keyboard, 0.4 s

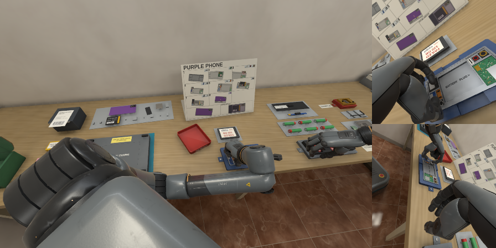R 531 507 279, 1 100 0, -93 1 38, 21, tips 17 28 124, 25 66 125, 6 66 125, -14 66 121. L 215 583 305, 1 100 -1, 24 -1 -97, 13, tips 17 -26 108, 26 -67 109, 6 -43 71, -13 -40 63. Base. Head 36 49. Camera 606, 0 76 66, 100 0 0

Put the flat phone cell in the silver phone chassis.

L> r2 x1 middle 0 0 2 ring 0 1 1
